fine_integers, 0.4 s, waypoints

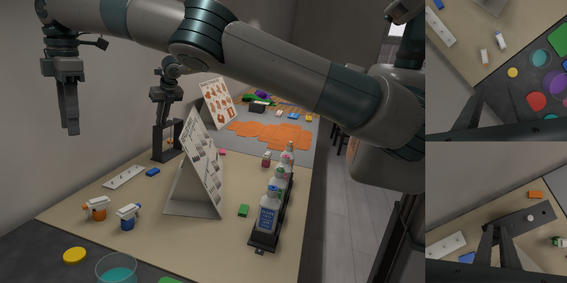R 855 -154 180, 28 -20 -94, -58 -81 0, 13. L 791 381 319, 0 0 -100, -87 50 0, 49. Base. Camera 252 879 563, 31 -88 -36, -93 -36 9
85536,-15408,18011,28492,-9103,5050,1327,79091,38068,31889,15718,-27176,59,4854,0,0,0

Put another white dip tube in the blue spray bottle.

85569,-15403,26918,28503,-9104,5061,1228,79113,38063,31872,15722,-27181,57,4854,-8,3,2
